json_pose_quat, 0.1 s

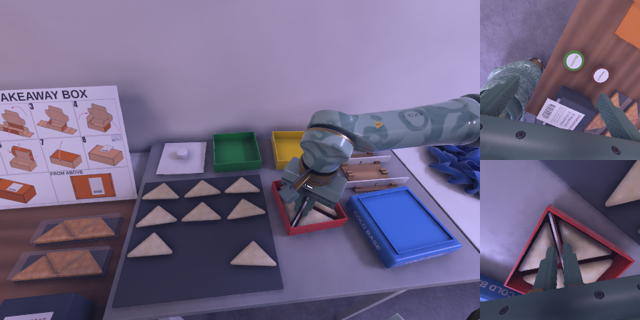R 386 -256 41, 0 0 -100, 82 57 0, 10. L 285 429 155, -1 0 -100, 100 0 -1, 110. Base. Head -21 46. Camera 187 -28 471, 66 -25 -71, -35 -94 0
{"right": {"position": [0.386, -0.256, 0.041], "rotation": [0.001, -0.463, -0.886, 0.001], "gripper": 0.010}, "left": {"position": [0.285, 0.429, 0.155], "rotation": [0.001, -0.708, -0.706, 0.005], "gripper": 0.110}, "base": [0.000, 0.000, 0.000], "head": [-0.358, 0.795]}

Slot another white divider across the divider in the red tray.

{"right": {"position": [0.386, -0.256, 0.053], "gripper": 0.017}, "head": [-0.355, 0.795]}
